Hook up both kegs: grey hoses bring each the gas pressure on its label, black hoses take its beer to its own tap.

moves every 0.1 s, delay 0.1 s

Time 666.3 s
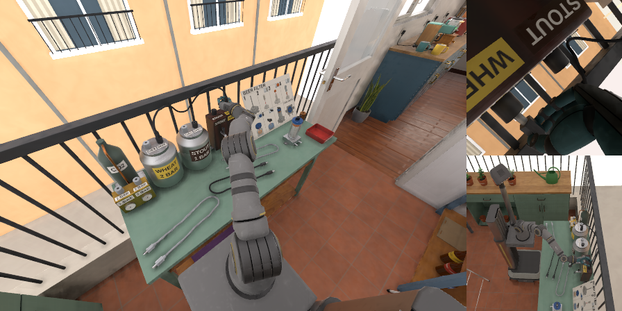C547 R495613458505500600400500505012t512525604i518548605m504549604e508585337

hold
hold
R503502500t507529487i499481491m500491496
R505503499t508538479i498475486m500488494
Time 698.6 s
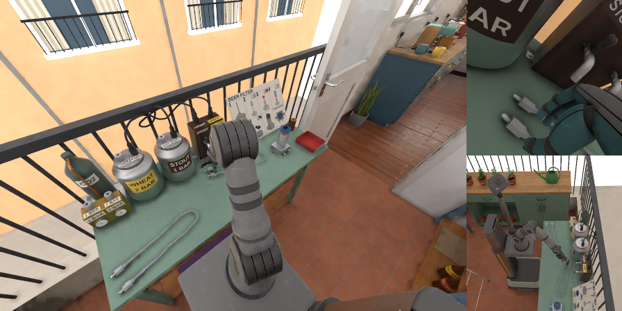C547 R481667385503599488478512597028t513519604i517559605m503560605e504559316

hold
hold
hold
R498511500500495500500
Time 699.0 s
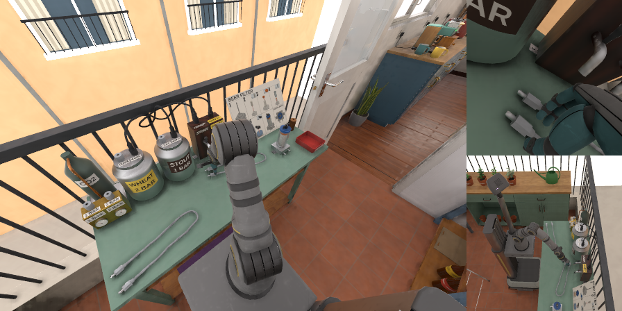C547 R481670385503599484480516597028t513519604i517559605m503560605e504561318

R496520500500492500500
R497523500500492500500
R498517500
hold
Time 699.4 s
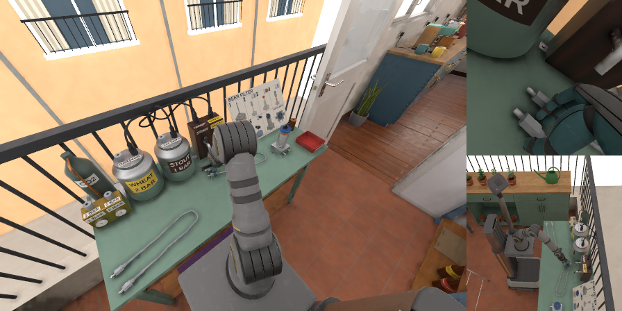C547 R480675385504599485473516595028t513519604i517559605m503560605e505563322

hold
Ri500501500
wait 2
R500501500t499505500i500495500m500495500
hold
Rm500495500
